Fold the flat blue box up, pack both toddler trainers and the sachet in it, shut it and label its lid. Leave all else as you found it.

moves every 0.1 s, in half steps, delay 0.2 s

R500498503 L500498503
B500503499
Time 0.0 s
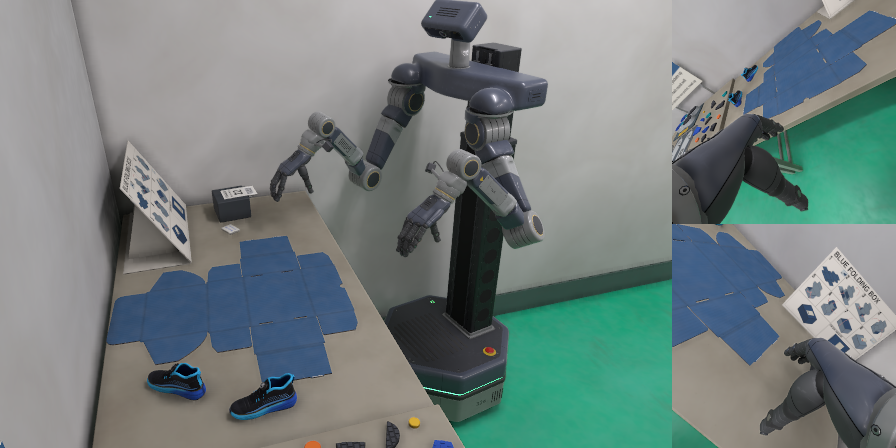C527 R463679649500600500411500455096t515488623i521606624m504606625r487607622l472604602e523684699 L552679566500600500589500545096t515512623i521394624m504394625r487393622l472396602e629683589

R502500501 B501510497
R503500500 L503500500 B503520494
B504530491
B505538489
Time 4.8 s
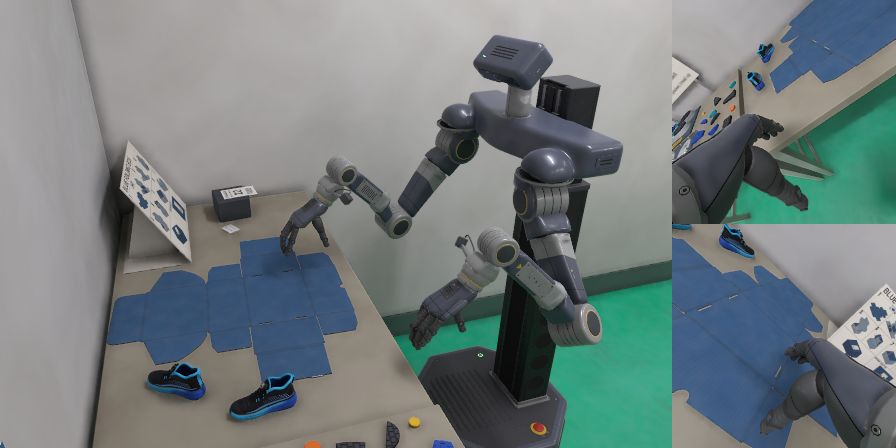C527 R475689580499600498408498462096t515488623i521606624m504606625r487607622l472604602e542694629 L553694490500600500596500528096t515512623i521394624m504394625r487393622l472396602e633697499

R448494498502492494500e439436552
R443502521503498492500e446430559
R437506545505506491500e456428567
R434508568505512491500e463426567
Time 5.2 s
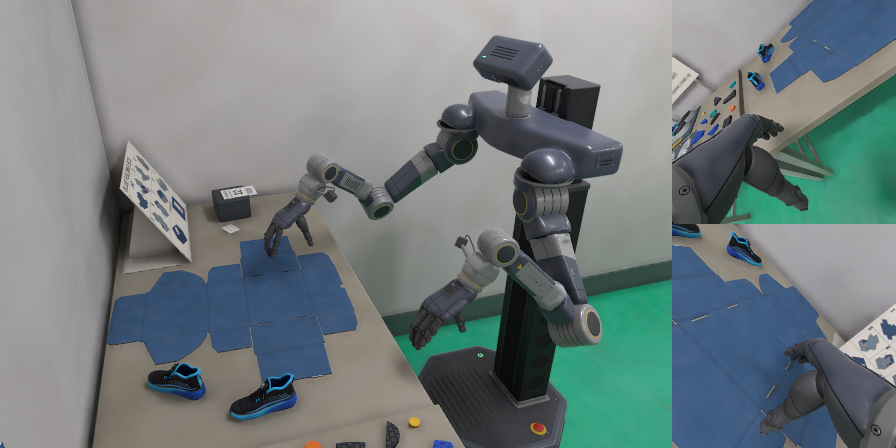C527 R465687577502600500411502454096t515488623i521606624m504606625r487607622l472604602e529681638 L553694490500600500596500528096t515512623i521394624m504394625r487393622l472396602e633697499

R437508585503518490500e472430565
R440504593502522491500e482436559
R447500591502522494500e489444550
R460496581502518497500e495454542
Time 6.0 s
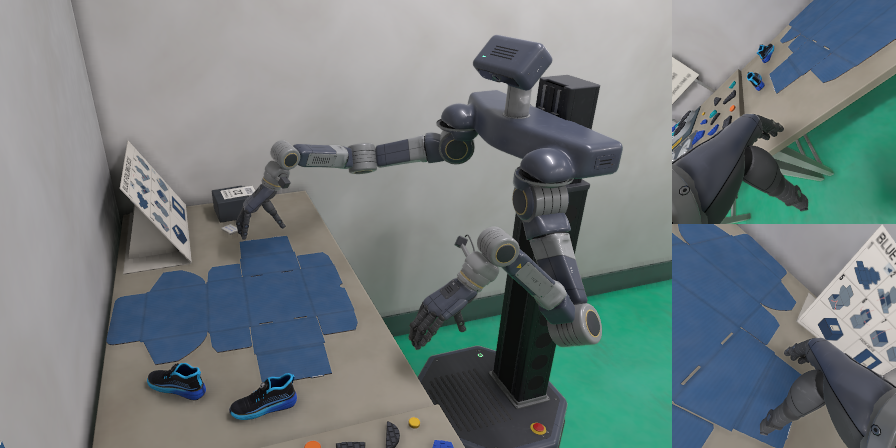C527 R442689608514599503404514476096t515488623i521606624m504606625r487607622l472604602e519655662 L553694491500600500596500528096t515512623i521394624m504394625r487393622l472396602e633697499

R503498500
hold
hold
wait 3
R503498502
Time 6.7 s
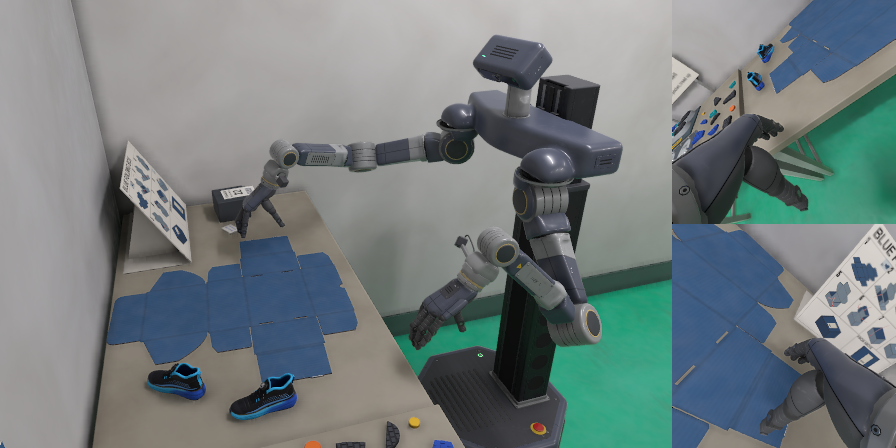C527 R442689609514599504404514477096t515488623i521606624m504606625r487607622l472604602e519654662 L553694491500600500596500528096t515512623i521394624m504394625r487393622l472396602e633697499

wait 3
R481518495499500502500 L456500501501500498500
R462538491 L409500500501502496500
R465554490 L390500501501502496500
R479554494 L390500501501502496500e414456451
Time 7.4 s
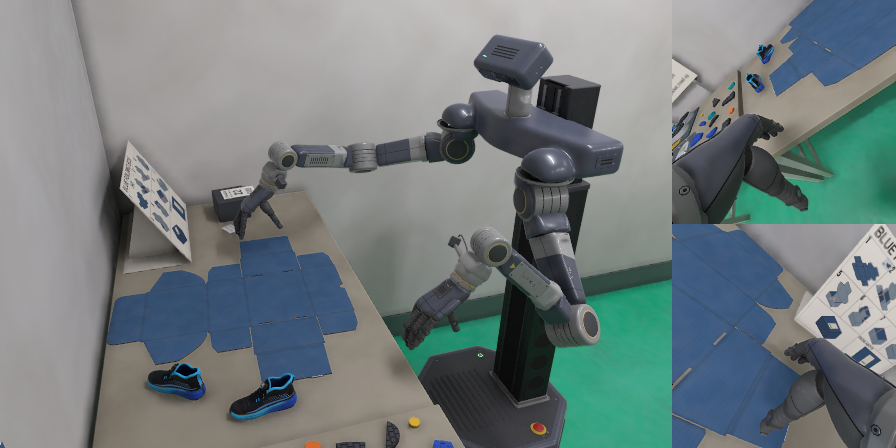C527 R439692609513599503404514477096t515488623i521606624m504606625r487607622l472604602e518654661 L547694491501600501596499528096t515512623i521394624m504394625r487393622l472396602e630696497

R493532499 L394498503500502497500e414454461
R500508503 L394496503500502497500e411456474
L394496503e410456486
L392498502501500498500e410454496
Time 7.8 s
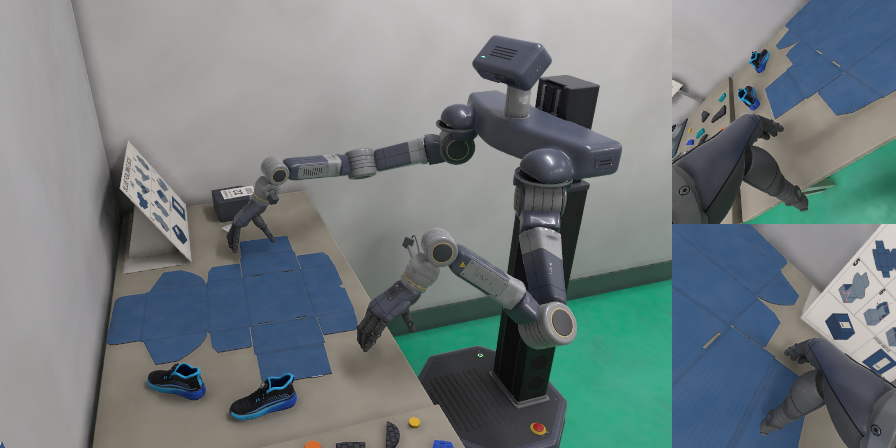C527 R435701607514599503404514477096t515488623i521606624m504606625r487607622l472604602e518657656 L523694491506600501596494526096t515512623i521394624m504394625r487393622l472396602e611686486

L393498501502502497500e411454504
L393498501500502497500e410452511
L392498502500502497500e410450521
L393498501501502498500e410446531
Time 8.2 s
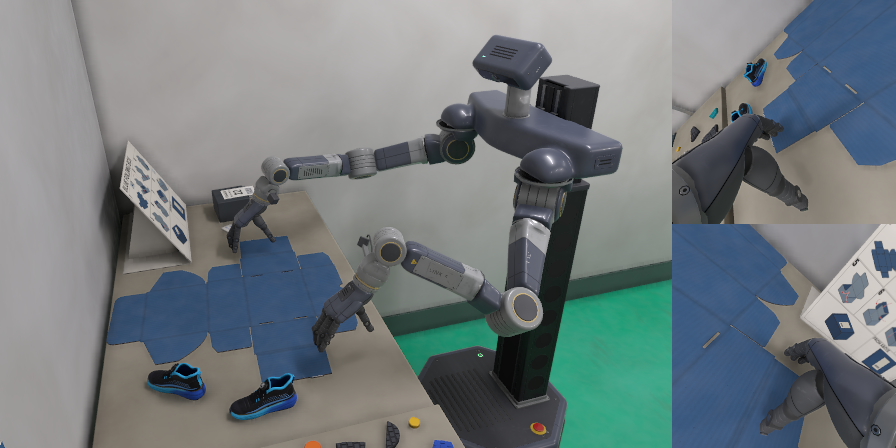C527 R435701607513599503404514477096t515488623i521606624m504606625r487607622l472604602e518657656 L499694491509600503596490525096t515512623i521394624m504394625r487393622l472396602e591676484

L396498500501500498500e410442541
L399502500500500497500e411438552
L413522501
L430542499500502500500
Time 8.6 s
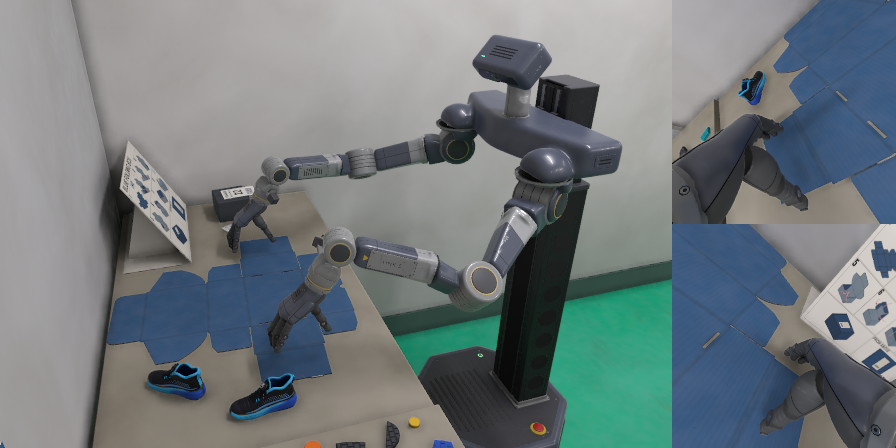C527 R435701608513599503404514477096t515488623i521606624m504606625r487607622l472604602e518657656 L475694491513599503596487524096t515512623i521394624m504394625r487393622l472396602e571664491

L460536497
L488514499
L501502498
hold
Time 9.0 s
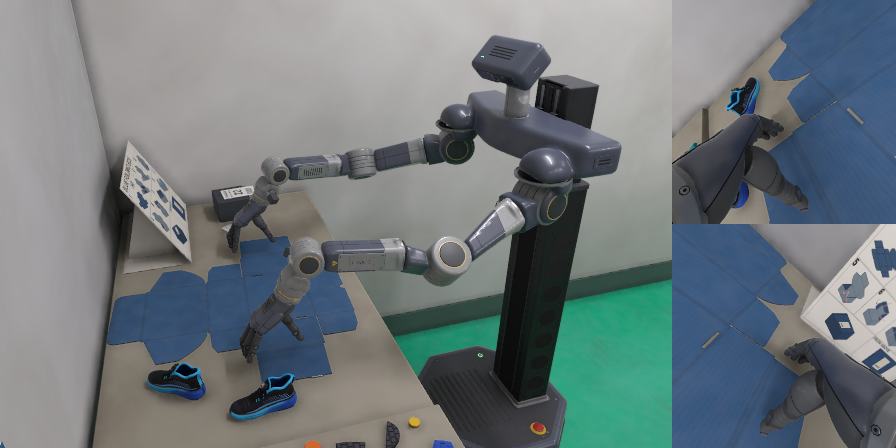C527 R434701608513599503404514477096t515488623i521606624m504606625r487607622l472604602e518657656 L462701492515599504596485522096t515512623i521394624m504394625r487393622l472396602e558655502

hold
hold
hold
L504498501
L507496501
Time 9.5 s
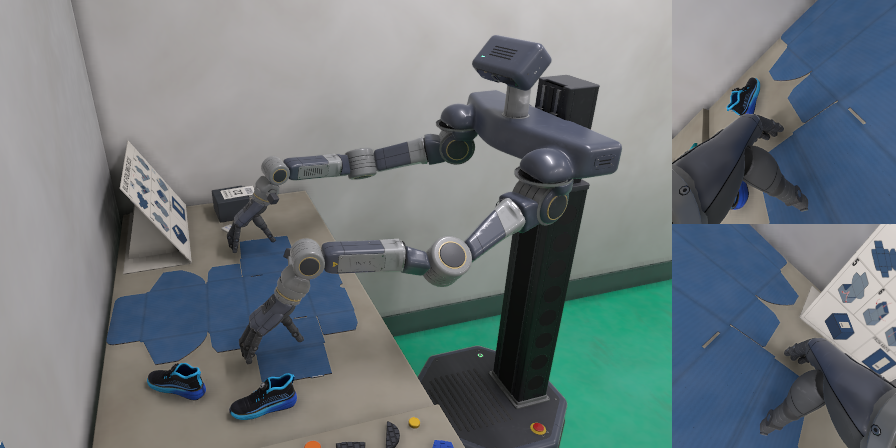C527 R435701608513599503404514477096t515488623i521606624m504606625r487607622l472604602e518657656 L462701491514599503596486523096t515512623i521394624m504394625r487393622l472396602e558655503

hold
L504498501
hold
hold
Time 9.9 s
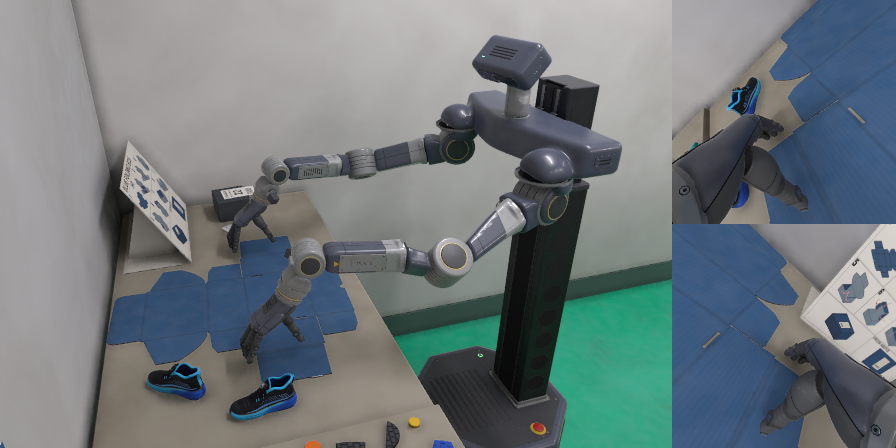C527 R435701608513599503404514477096t515488623i521606624m504606625r487607622l472604602e518657656 L462701491514599503596486523096t515512623i521394624m504394625r487393622l472396602e558656502

R503506500 L503506502
R504514501 L504514501
R504518501 L506518502
R506516502 L506516502
R513510503 L510510503
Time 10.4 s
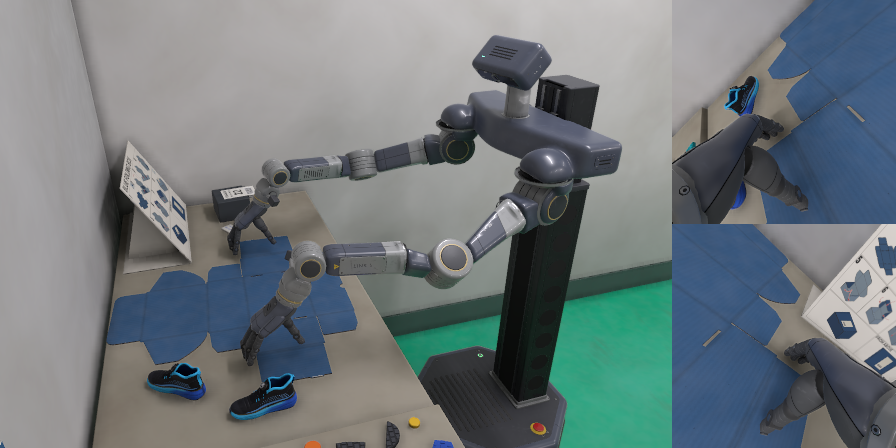C527 R435703608513599503404514477096t515488623i521606624m504606625r487607622l472604602e518658656 L462703491514599503596486523096t515512623i521394624m504394625r487393622l472396602e558656502

R519504505 L522504504
R532502507 L538504509
R544502512e515514537 L553502513501498498500
R550502514500498497500m500497501 L561502517501496498500m500502501
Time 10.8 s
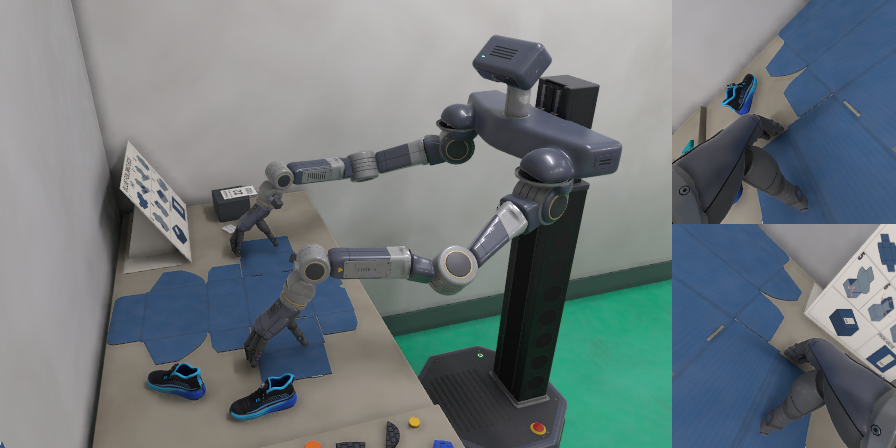C527 R437705608512599503404513477096t515488623i521606624m504608625r487607622l472604602e519660658 L465705492513599503597487523096t515512623i521394624m504392625r487393622l472396602e561660500

R552502515 L562502518m500503501
R550502514500498497500 L562502518500498497500e541528476
R549502515501496498500m500497501 L561502517501496496500
R550502514m500497501 L561502517m500503501
